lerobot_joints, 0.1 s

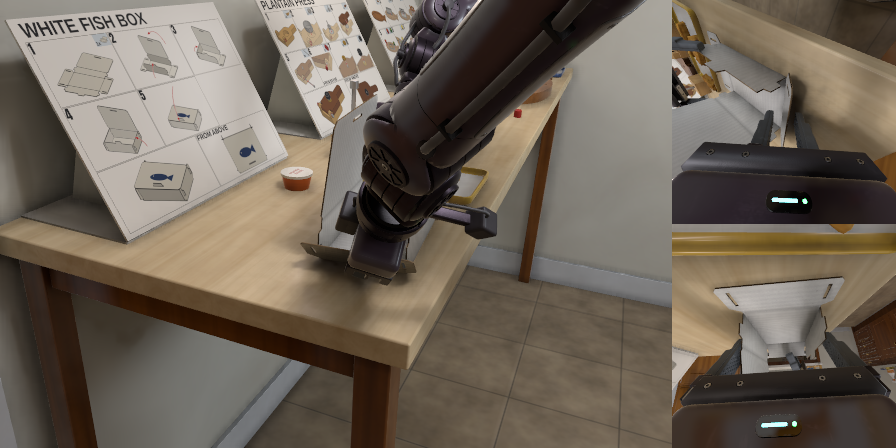R joints 25 60 -59 99 -42 9 26, 399 -143 51, 10 70 -71, -99 14 0, 110. L joints 57 48 -108 101 -10 -7 122, 415 38 29, 25 -65 -72, 11 76 -64, 30. Torso joints 872. Base. Camera 337 664 342, 16 -90 -40, -98 -19 2
{"right_j1.pos": 24.9, "right_j2.pos": 60.2, "right_j3.pos": -59.2, "right_j4.pos": 99.4, "right_j5.pos": -42.0, "right_j6.pos": 8.7, "right_j7.pos": 26.2, "right_grip.pos": 100, "left_j1.pos": 56.7, "left_j2.pos": 47.9, "left_j3.pos": -107.8, "left_j4.pos": 101.2, "left_j5.pos": -9.9, "left_j6.pos": -6.8, "left_j7.pos": 122.3, "left_grip.pos": 27, "t1.pos": 872.5, "forward.pos": 0.0, "left.pos": 0.0, "turn_left.pos": 0.0}

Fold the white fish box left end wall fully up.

{"right_j1.pos": 24.9, "right_j2.pos": 60.2, "right_j3.pos": -59.2, "right_j4.pos": 99.4, "right_j5.pos": -42.0, "right_j6.pos": 8.6, "right_j7.pos": 26.2, "right_grip.pos": 100, "left_j1.pos": 56.7, "left_j2.pos": 47.9, "left_j3.pos": -107.8, "left_j4.pos": 101.2, "left_j5.pos": -9.9, "left_j6.pos": -6.8, "left_j7.pos": 122.3, "left_grip.pos": 0, "t1.pos": 872.5, "forward.pos": 0.0, "left.pos": 0.0, "turn_left.pos": 0.0}
